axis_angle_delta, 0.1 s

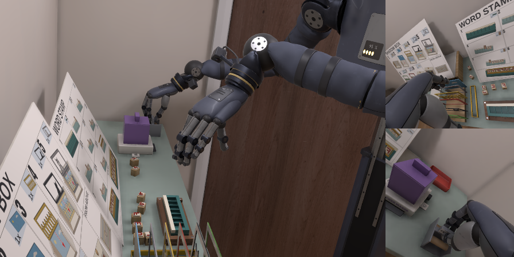R 312 -661 62, 14 -7 -99, 88 -45 15, 5, tips 15 36 125, 22 56 126, 3 56 126, -13 53 122, -28 56 110. L 608 -61 237, 0 0 -100, -100 0 0, 96, tips 15 12 123, 21 -106 124, 4 -106 125, -13 -107 122, -28 -104 102. Base. Camera 1130 504 564, -62 -71 -35, -78 62 12

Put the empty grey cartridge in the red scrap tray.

right position: 0.0 0.0 -0.1; rotation: 0.56 0.82 -0.13 0.1; gripper: 0.0; thumb: 0.0 0.8 -0.3; index: -0.1 -0.5 -0.2; middle: 0.1 0.0 -0.1; ring: 0.0 -0.2 -0.1; little: 0.0 -0.4 0.0
left position: 0.0 0.0 0.0
base: 0.0 0.0 0.0
